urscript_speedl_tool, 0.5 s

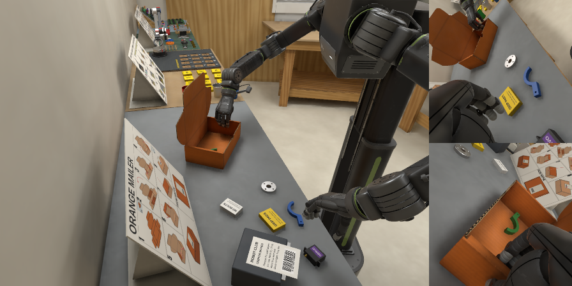R 50 609 1022, 0 100 0, -33 0 -94, 5, tips 13 29 104, 17 46 105, 4 47 105, -11 48 102, -24 46 92. L 258 535 435, -14 99 -6, 45 1 -89, 56, tips 13 -5 105, 18 -74 105, 3 -74 105, -10 -74 102, -24 -76 92. Base. Camera 1463, 0 57 82, 100 1 0

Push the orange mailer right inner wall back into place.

speedl(in_tool([-0.031, -0.054, -0.002, 0.01, 0.00, -0.23]), a=5) # right
rq_move(255) # right
set_thumb([0.000, -0.002, 0.001]) # right
set_index([0.000, -0.001, -0.002]) # right
set_middle([0.000, -0.002, -0.002]) # right
set_ring([0.002, -0.001, 0.000]) # right
set_little([0.000, -0.002, 0.000]) # right
speedl(in_tool([0.000, 0.000, 0.000, 0.00, 0.00, 0.00]), a=5) # left
rq_move(78) # left
set_thumb([0.000, 0.000, 0.000]) # left
set_index([0.000, 0.000, 0.000]) # left
set_middle([0.000, 0.000, 0.000]) # left
set_ring([0.000, 0.000, 0.000]) # left
set_little([0.000, 0.000, 0.000]) # left
set_base([0.000, 0.000, 0.000])
